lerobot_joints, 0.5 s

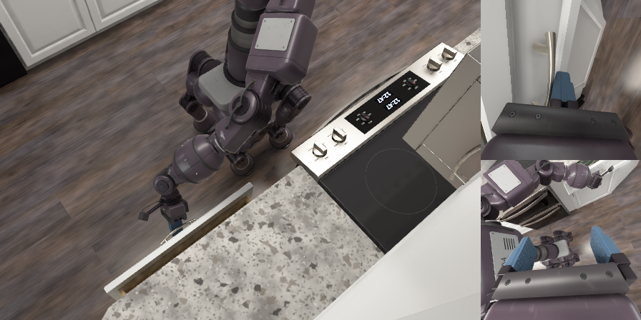R joints 74 50 -25 117 -68 79 10, 464 -51 636, -6 76 -65, 96 -15 -26, 94. L joints 58 40 -88 47 -142 59 44, 705 464 48, 31 63 -71, 0 -75 -66, 0. Torso joints 268. Camera 857 882 1402, -31 -32 -89, -78 63 4
{"right_j1.pos": 74.2, "right_j2.pos": 50.4, "right_j3.pos": -24.9, "right_j4.pos": 116.7, "right_j5.pos": -67.6, "right_j6.pos": 79.5, "right_j7.pos": 10.1, "right_grip.pos": 100, "left_j1.pos": 58.4, "left_j2.pos": 40.3, "left_j3.pos": -88.1, "left_j4.pos": 46.5, "left_j5.pos": -142.4, "left_j6.pos": 58.8, "left_j7.pos": 43.5, "left_grip.pos": 0, "t1.pos": 267.8}

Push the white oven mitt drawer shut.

{"right_j1.pos": 74.2, "right_j2.pos": 50.4, "right_j3.pos": -24.9, "right_j4.pos": 116.7, "right_j5.pos": -67.6, "right_j6.pos": 79.5, "right_j7.pos": 10.1, "right_grip.pos": 100, "left_j1.pos": 56.7, "left_j2.pos": 41.7, "left_j3.pos": -86.8, "left_j4.pos": 36.3, "left_j5.pos": -139.0, "left_j6.pos": 49.4, "left_j7.pos": 35.1, "left_grip.pos": 0, "t1.pos": 267.9}
